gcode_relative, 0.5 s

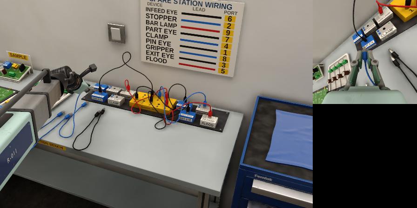R 858 256 109, 79 10 -60, -29 -81 -51, 13. Base. Camera -130 -475 753, 79 33 -52, 39 -92 1

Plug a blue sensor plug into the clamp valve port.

G91 G1 X34.8 Y-33.4 Z36.6 A32.2 B25.9 C-14.4 S0.0
